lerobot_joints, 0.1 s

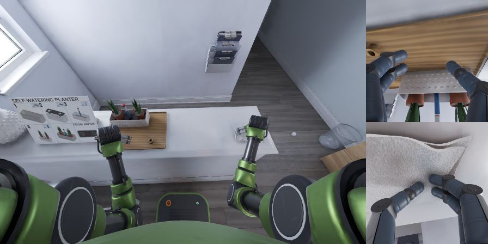R joints 22 5 107 -18 -80 -117, 533 -391 20, 30 21 -93, -20 97 15, 8, tips 0 -13 144, 12 11 145, -12 13 146. L joints 16 -9 134 -27 -89 -119, 439 351 98, 33 -7 -94, 21 98 0, 60, tips 0 39 145, 12 -38 147, -12 -38 147. Torso joints 677. Base. Head 0 56. Camera 102 0 771, 56 0 -83, 0 -100 0
{"right_j1.pos": 21.7, "right_j2.pos": 4.6, "right_j3.pos": 107.0, "right_j4.pos": -17.6, "right_j5.pos": -80.2, "right_j6.pos": -117.1, "right_grip.pos": 7, "right_thumb_x.pos": 0.0, "right_thumb_y.pos": -13.0, "right_thumb_z.pos": 144.2, "right_index_x.pos": 11.5, "right_index_y.pos": 11.5, "right_index_z.pos": 144.9, "right_middle_x.pos": -11.5, "right_middle_y.pos": 13.4, "right_middle_z.pos": 146.1, "left_j1.pos": 15.7, "left_j2.pos": -8.9, "left_j3.pos": 134.0, "left_j4.pos": -26.7, "left_j5.pos": -89.2, "left_j6.pos": -119.1, "left_grip.pos": 48, "left_thumb_x.pos": 0.0, "left_thumb_y.pos": 39.0, "left_thumb_z.pos": 145.0, "left_index_x.pos": 11.5, "left_index_y.pos": -37.9, "left_index_z.pos": 146.6, "left_middle_x.pos": -11.5, "left_middle_y.pos": -38.2, "left_middle_z.pos": 146.7, "t1.pos": 677.1, "forward.pos": 0.0, "left.pos": 0.0, "turn_left.pos": 0.0, "pan.pos": -0.1, "tilt.pos": 56.0}

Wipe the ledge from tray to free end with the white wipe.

{"right_j1.pos": 14.9, "right_j2.pos": 5.5, "right_j3.pos": 104.8, "right_j4.pos": -20.7, "right_j5.pos": -81.8, "right_j6.pos": -110.9, "right_grip.pos": 9, "right_thumb_x.pos": 0.0, "right_thumb_y.pos": -14.2, "right_thumb_z.pos": 144.8, "right_index_x.pos": 11.5, "right_index_y.pos": 14.2, "right_index_z.pos": 146.6, "right_middle_x.pos": -11.5, "right_middle_y.pos": 12.9, "right_middle_z.pos": 146.3, "left_j1.pos": 15.7, "left_j2.pos": -8.7, "left_j3.pos": 133.9, "left_j4.pos": -26.7, "left_j5.pos": -89.3, "left_j6.pos": -119.1, "left_grip.pos": 48, "left_thumb_x.pos": 0.0, "left_thumb_y.pos": 39.3, "left_thumb_z.pos": 145.0, "left_index_x.pos": 11.5, "left_index_y.pos": -38.3, "left_index_z.pos": 146.6, "left_middle_x.pos": -11.5, "left_middle_y.pos": -38.1, "left_middle_z.pos": 146.7, "t1.pos": 676.5, "forward.pos": 0.1, "left.pos": -0.1, "turn_left.pos": 0.0, "pan.pos": -0.2, "tilt.pos": 56.0}
